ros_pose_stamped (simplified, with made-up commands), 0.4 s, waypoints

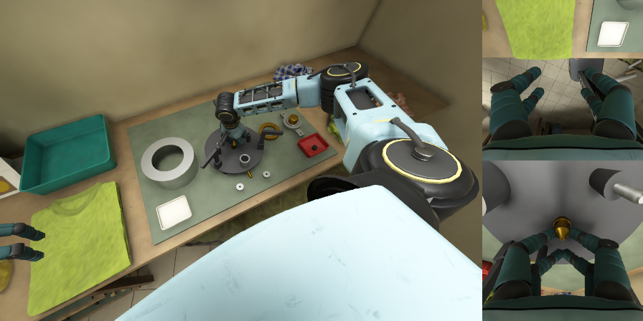R 500 -275 76, 11 -19 -97, 88 47 0, 16, tips 18 -16 130, 19 16 130, -19 5 128, -19 -6 128. L 346 294 313, 0 -2 -100, -11 -99 2, 62, tips 19 39 131, 19 -39 131, -19 -39 131, -19 39 131. Base. Head -34 59. Camera 110 -38 665, 43 -29 -86, -56 -83 0
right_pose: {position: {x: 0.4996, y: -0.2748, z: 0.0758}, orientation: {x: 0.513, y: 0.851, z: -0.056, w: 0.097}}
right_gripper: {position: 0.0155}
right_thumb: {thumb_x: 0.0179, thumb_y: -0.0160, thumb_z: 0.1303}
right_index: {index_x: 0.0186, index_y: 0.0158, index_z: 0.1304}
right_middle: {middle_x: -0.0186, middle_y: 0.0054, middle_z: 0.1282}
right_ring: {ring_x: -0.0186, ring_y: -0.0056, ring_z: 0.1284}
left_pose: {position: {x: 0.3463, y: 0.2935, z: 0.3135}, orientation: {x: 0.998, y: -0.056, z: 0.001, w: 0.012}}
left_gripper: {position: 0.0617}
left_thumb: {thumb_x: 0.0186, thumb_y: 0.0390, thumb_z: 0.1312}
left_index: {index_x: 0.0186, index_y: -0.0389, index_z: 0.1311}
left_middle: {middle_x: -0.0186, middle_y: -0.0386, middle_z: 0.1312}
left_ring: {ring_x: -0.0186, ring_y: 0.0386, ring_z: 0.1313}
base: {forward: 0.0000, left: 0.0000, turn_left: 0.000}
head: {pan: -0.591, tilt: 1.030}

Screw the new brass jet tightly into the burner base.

right_pose: {position: {x: 0.4815, y: -0.2715, z: 0.0760}, orientation: {x: 0.887, y: 0.448, z: -0.099, w: 0.053}}
right_gripper: {position: 0.0002}
right_thumb: {thumb_x: 0.0183, thumb_y: -0.0030, thumb_z: 0.1252}
right_index: {index_x: 0.0186, index_y: -0.0025, index_z: 0.1224}
right_middle: {middle_x: -0.0186, middle_y: -0.0066, middle_z: 0.1222}
right_ring: {ring_x: -0.0186, ring_y: 0.0069, ring_z: 0.1218}
left_pose: {position: {x: 0.3464, y: 0.2937, z: 0.3134}, orientation: {x: 0.998, y: -0.056, z: 0.001, w: 0.013}}
left_gripper: {position: 0.0621}
left_thumb: {thumb_x: 0.0186, thumb_y: 0.0392, thumb_z: 0.1312}
left_index: {index_x: 0.0186, index_y: -0.0384, index_z: 0.1312}
left_middle: {middle_x: -0.0186, middle_y: -0.0384, middle_z: 0.1312}
left_ring: {ring_x: -0.0186, ring_y: 0.0389, ring_z: 0.1313}
base: {forward: 0.0001, left: 0.0001, turn_left: 0.001}
